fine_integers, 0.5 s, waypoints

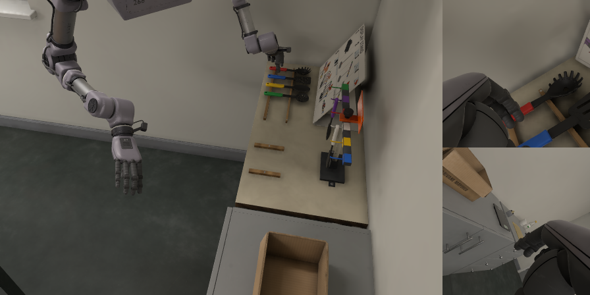R 368 -283 223, 34 -40 -85, 94 4 35, 96, tips 15 -12 123, 26 105 124, 5 106 125, -16 106 122, -40 102 103. L -35 595 79, 12 13 -98, 71 -70 -1, 31, tips 15 -23 124, 23 -70 126, 5 -70 125, -11 -40 66, -27 -38 59. Base. Camera 1154 -419 1148, -60 35 -72, 51 86 -1
36810,-28299,22279,18623,18058,-524,9600,1502,-1206,12306,2592,10543,12443,500,10634,12532,-1610,10619,12174,-3972,10203,10318,-3549,59539,7905,-28207,-11784,-2465,3150,1462,-2342,12398,2254,-7003,12552,500,-6980,12523,-1130,-4007,6618,-2710,-3787,5931,0,0,0

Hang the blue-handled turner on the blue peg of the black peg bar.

36805,-28314,22281,18623,18056,-528,9600,1499,-1201,12307,2592,10539,12445,500,10631,12533,-1610,10615,12175,-3972,10200,10320,-3253,60291,3237,-27961,-12132,-2400,3145,1476,-2392,12403,2230,-6958,12479,500,-6883,12521,-1134,-4007,6628,-2717,-3785,5940,2,3,1
